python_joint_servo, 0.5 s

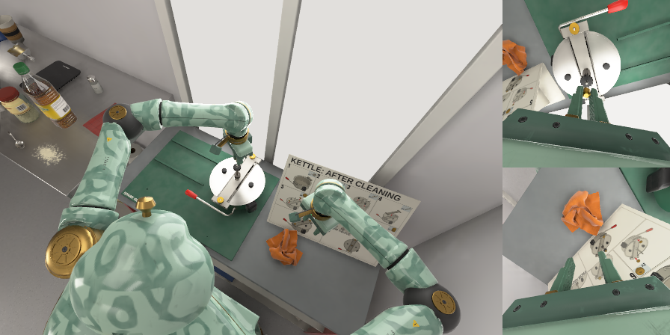R joints 98 39 -95 106 120 -103 128, 472 -164 169, 1 0 -100, 48 88 0, 44. L joints 111 30 -103 88 132 -101 58, 534 149 230, 0 0 -100, 50 87 0, 13. Torso joints 308. Base. Camera 120 -118 966, 47 24 -85, 50 -87 2
right.servo_j([1.707, 0.685, -1.655, 1.857, 2.089, -1.792, 2.238])
right.gripper.move(0.044)
left.servo_j([1.935, 0.525, -1.791, 1.545, 2.309, -1.767, 1.016])
left.gripper.move(0.013)
torso.move(0.308)
base.move(0.000, 0.000, 0.000)

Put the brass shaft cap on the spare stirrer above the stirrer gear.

left.servo_j([1.895, 0.537, -1.797, 1.572, 2.253, -1.727, 1.017])
left.gripper.move(0.000)
